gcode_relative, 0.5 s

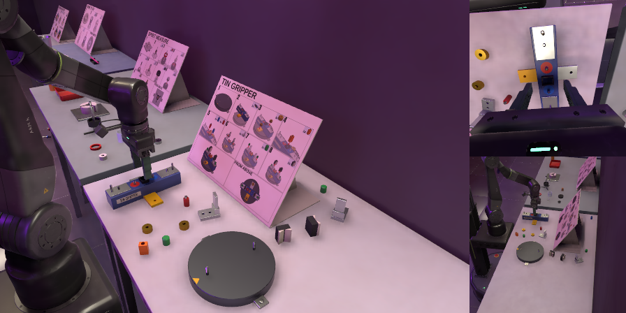R 358 112 81, 0 0 -100, 2 100 0, 60. Base. Camera 59 -695 613, 53 68 -51, 79 -61 0

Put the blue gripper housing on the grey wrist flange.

G91 G1 X0.6 Y0.3 Z-46.9
